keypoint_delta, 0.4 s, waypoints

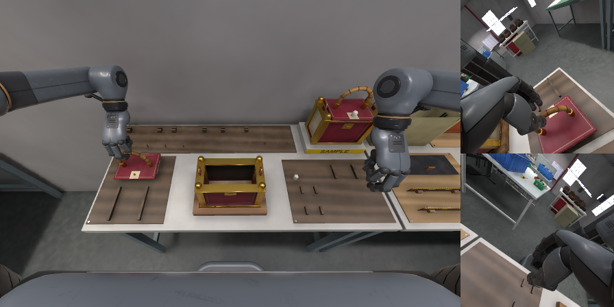R 371 436 234, 0 100 0, 0 0 -100, 32, tips 16 23 124, 26 71 124, 6 71 125, -13 40 66. L -352 509 370, 0 100 0, -1 0 100, 21, tips 17 -28 124, 25 -66 124, 6 -66 125, -13 -40 66. Base. Head 0 55. Camera 1406, 0 82 57, 100 0 0

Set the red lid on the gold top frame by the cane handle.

R500500500500500495500500504t500500500i500500500m500500500r500500500 L498517502501500504501500495t500500500i500500501m500500500r500500500 E501500
